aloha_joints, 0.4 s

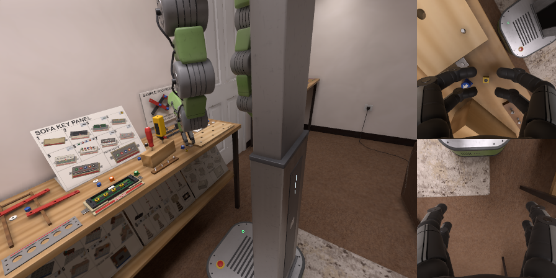R joints 101 -18 12 72 160 78 56, 67 -425 689, -1 0 -100, 100 -1 -1, 126, tips 18 -74 147, 18 74 147, -18 74 147, -18 -74 147. L joints -32 -6 29 76 145 120 139, 434 -34 868, -6 -9 -99, -83 56 0, 28, tips 18 22 131, 18 -22 131, -18 -22 131, -18 22 131. Torso joints 841. Base. Camera -275 609 1330, 60 -68 -43, -78 -62 -9
[-0.565, -0.102, 0.499, 1.325, 2.524, 2.088, 2.418, 0.22, 0.018, 0.022, 0.131, 0.018, -0.022, 0.131, -0.018, -0.022, 0.131, -0.018, 0.022, 0.131, 1.769, -0.310, 0.205, 1.252, 2.791, 1.360, 0.981, 1.00, 0.018, -0.074, 0.147, 0.018, 0.074, 0.147, -0.018, 0.074, 0.147, -0.018, -0.074, 0.147, 0.841, 0.000, 0.000, 0.000]

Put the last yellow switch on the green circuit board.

[-0.566, -0.081, 0.481, 1.265, 2.537, 2.046, 2.178, 0.18, 0.018, 0.018, 0.129, 0.018, -0.018, 0.129, -0.018, -0.019, 0.129, -0.018, 0.018, 0.129, 1.771, -0.309, 0.206, 1.252, 2.792, 1.361, 0.978, 1.00, 0.018, -0.074, 0.147, 0.018, 0.074, 0.147, -0.018, 0.074, 0.147, -0.018, -0.074, 0.147, 0.841, 0.000, 0.000, 0.000]
